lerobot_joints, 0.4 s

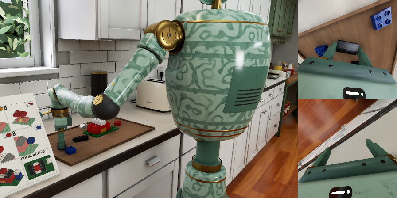R joints 39 -18 49 90 95 128 87, 436 -366 985, 0 0 -100, 0 100 0, 110. L joints -6 40 18 88 78 -113 -76, 303 545 935, 1 0 -100, 99 -13 1, 62. Torso joints 503. Base. Camera -778 763 1374, 84 -50 -22, -50 -86 4
{"right_j1.pos": 39.0, "right_j2.pos": -17.9, "right_j3.pos": 49.3, "right_j4.pos": 90.1, "right_j5.pos": 94.9, "right_j6.pos": 128.1, "right_j7.pos": 86.5, "right_grip.pos": 100, "left_j1.pos": -5.7, "left_j2.pos": 40.0, "left_j3.pos": 18.5, "left_j4.pos": 87.9, "left_j5.pos": 77.6, "left_j6.pos": -113.4, "left_j7.pos": -75.8, "left_grip.pos": 57, "t1.pos": 503.2, "forward.pos": 0.0, "left.pos": 0.0, "turn_left.pos": 0.0}

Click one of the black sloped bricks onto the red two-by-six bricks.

{"right_j1.pos": 39.0, "right_j2.pos": -17.9, "right_j3.pos": 49.3, "right_j4.pos": 90.1, "right_j5.pos": 94.9, "right_j6.pos": 128.1, "right_j7.pos": 86.5, "right_grip.pos": 100, "left_j1.pos": -6.2, "left_j2.pos": 40.9, "left_j3.pos": 19.0, "left_j4.pos": 89.4, "left_j5.pos": 79.6, "left_j6.pos": -115.2, "left_j7.pos": -73.9, "left_grip.pos": 48, "t1.pos": 503.2, "forward.pos": 0.1, "left.pos": -0.2, "turn_left.pos": 0.0}
